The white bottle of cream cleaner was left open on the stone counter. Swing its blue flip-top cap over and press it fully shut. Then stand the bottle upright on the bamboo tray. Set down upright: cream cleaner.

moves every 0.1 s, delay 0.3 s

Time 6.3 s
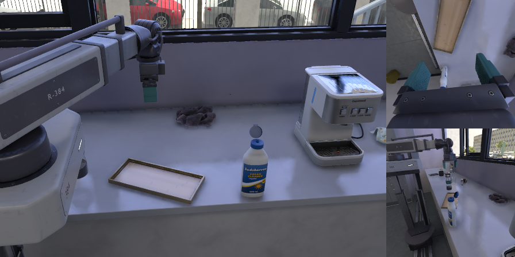C530 R466622515500600500488500599094e456573492

hold
R500501500
R500505500e500505500
R500510500e500510500
R500515500e500515500
R500519500e500519500
R500524500e500521500
R500528500e500523500
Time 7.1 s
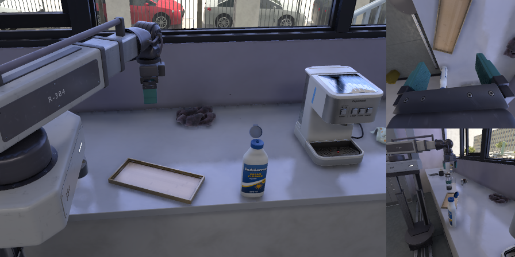C530 R466625515500600500488500599094e456577492

R500529500e500523500
R500529500e500523500
R500530500e500523500
R500529500e500523500
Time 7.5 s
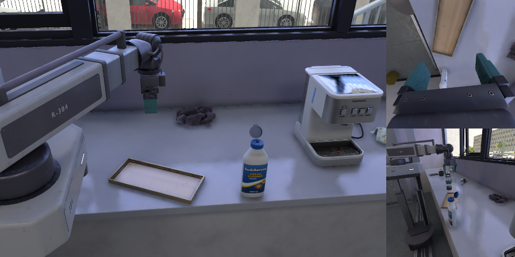C530 R466635515500600500488500599094e456586492

R500529500e500523500
R500529500e500523500
R500529500e500523500
R500531500e500523500
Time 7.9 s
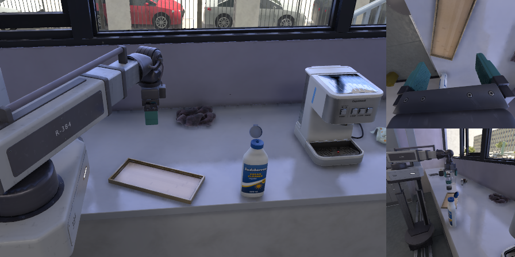C530 R466645515500600500488500599094e456596492

R500530500e500523500
R500530500e500523500
R500529500e500523500
R500530500e500523500
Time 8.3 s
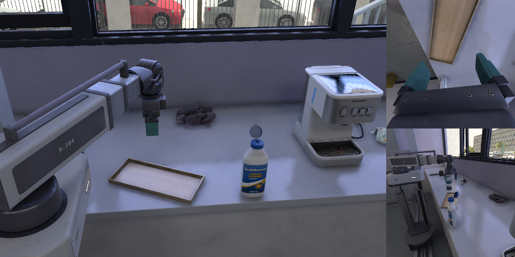C530 R466654515500600500488500599094e456606492

R500529500e500522500
R500529500e500523500
R500530500e500523500
R500529500e500523500
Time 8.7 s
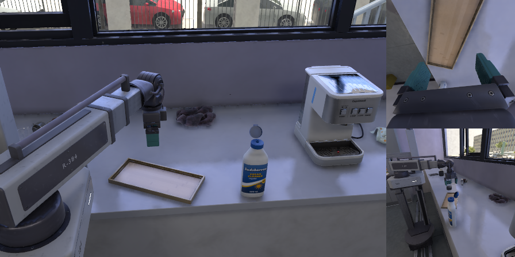C530 R466665515500600500488500599094e456616492

R500529500e500523500
R500528500e500523500
R500525500e500523500
R500520500e500520500
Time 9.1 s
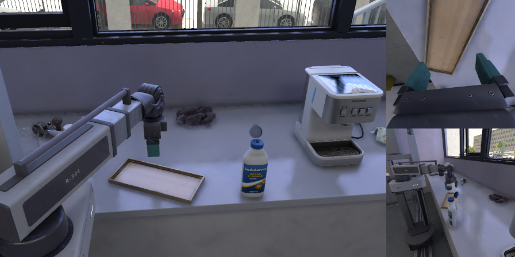C530 R466675515500600500488500599094e456626492

R500513500e500513500
R500506500e500506500
hold
hold
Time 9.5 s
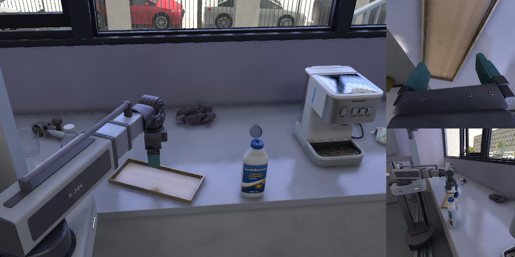C530 R466683515500600500488500599094e456634492

R501499500500500500460
R507500500500500497460
R515500501501500493460
R526499502501500488500
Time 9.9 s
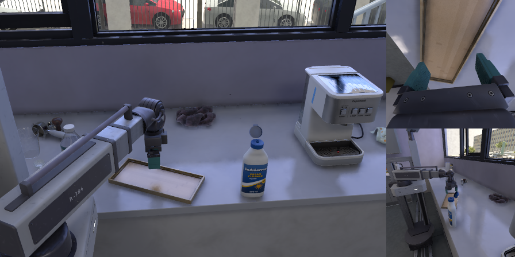C530 R466683515500600500488500599094e456635492

R535497502501501485460
R541494502502501482460
R542492503502501481460
R543490503502500480460
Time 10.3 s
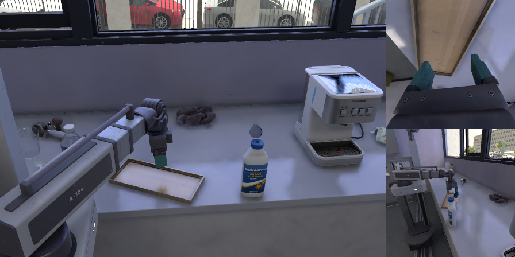C530 R478683516518598502489500599063e458635492

R543488503502500480460
R544486502502501480460
R544483502501501480500
R543481502501501480500
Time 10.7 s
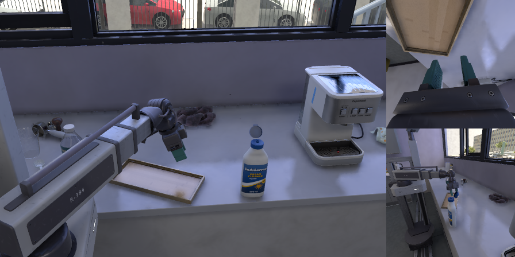C530 R496679517544590505490500599027e463635492

R542479503502501480500
R543477503502501480500
R543476502501500480500
R542474502501500480500
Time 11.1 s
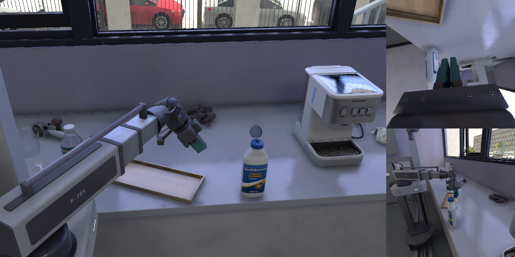C530 R512672518564577506491500600000e468635493

R542472502502501480500
R541472503502501480500
R537473503501500482500
R529478501501500485500
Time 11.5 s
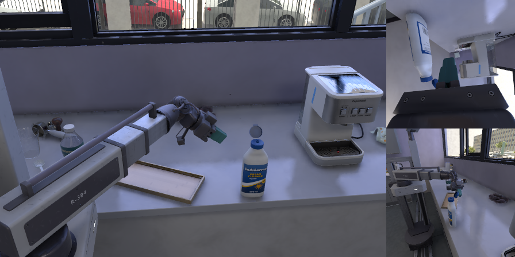C530 R530662519583556507492500600000e476635495

R520484501501500490500
R510490501500500494500
R504496500
hold
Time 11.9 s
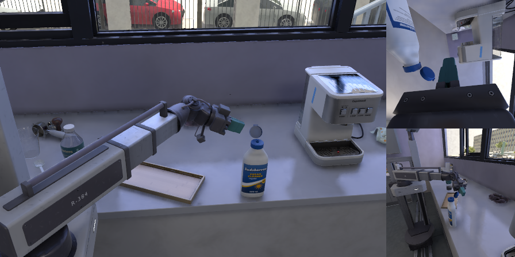C530 R543653520592537507492500600000e483635496

hold
R505497496501501498500
R511494490501501497500
R517491484500502495500
R520489480500502493500
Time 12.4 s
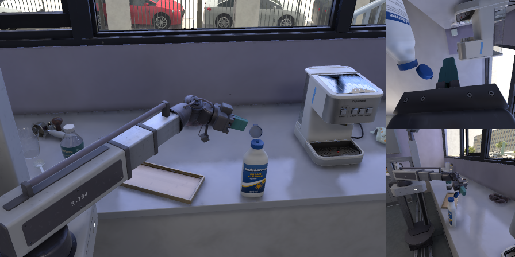C530 R543652520593536507492500600000e484635496

R515487481501502492500
R507486485501501491500
R501485488500500491500
R500486489500500492500
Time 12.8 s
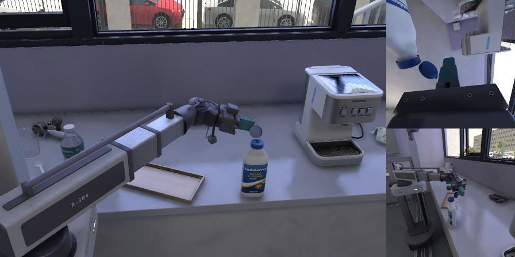C530 R551649513596528505495500600000e489635490

R499486487500500492500
R499487485501500493500
R499492481502500495500
R499497478502501498500
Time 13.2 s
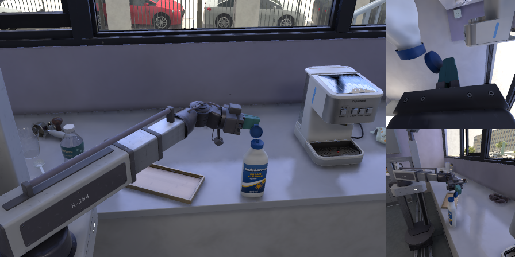C530 R551643508599517505495500600000e487635485

R499502476503501501500
R499506478503500504500
R499508481502500505500
R500509485502501506500
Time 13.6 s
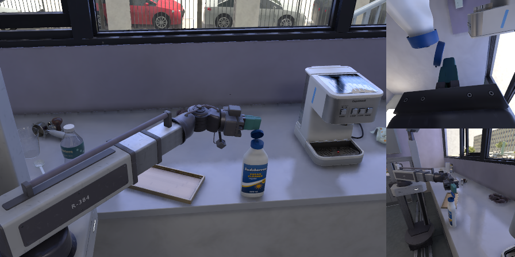C530 R551640500599511504496497600000e486635477

R500509491501501506500
R501508496500500505500
R502506499500500504500
R502505500500500503500
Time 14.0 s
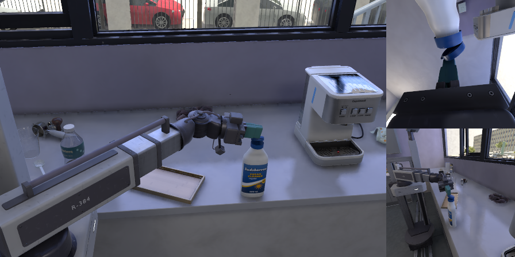C530 R551644492598519504497493600000e486635471

R501505500500500503500
R502506500500500503500
R503506500500500503500
R503506501500500503500
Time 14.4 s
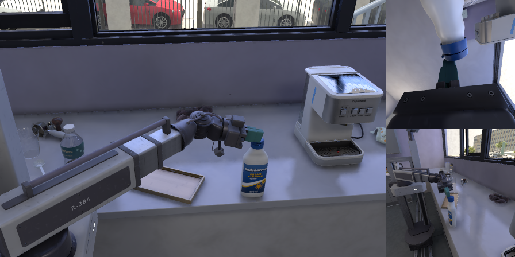C530 R551646492597522505497494600000e487635471

R502506501500500503500
hold
hold
hold
